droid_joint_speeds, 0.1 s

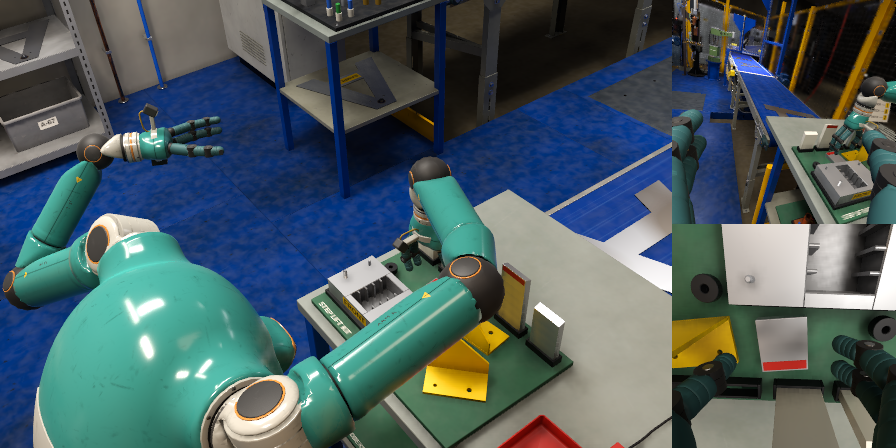R joints 114 29 -83 72 -81 85 152, 527 32 87, 0 -1 -100, -9 100 -1, 79, tips 0 -49 146, 12 47 147, -12 48 147. L joints -23 39 79 137 -59 53 -106, 294 430 304, 92 -38 -6, -36 -91 19, 126, tips 0 75 145, 12 -74 147, -12 -74 147. Torso joints 441. Base. Camera -90 -722 1038, 37 67 -64, 84 -54 -8

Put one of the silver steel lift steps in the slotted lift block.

[-0.05, -0.02, -0.03, 0.00, -0.04, -0.05, 0.01, 0.37, 0.000, 0.000, 0.000, 0.000, 0.000, 0.000, 0.000, 0.000, 0.000, 0.00, -0.01, 0.01, 0.00, 0.01, 0.01, 0.00, 0.00, 0.000, 0.000, 0.000, 0.000, 0.000, 0.000, 0.000, 0.000, 0.000, 0.000, 0.000, 0.000, 0.00]
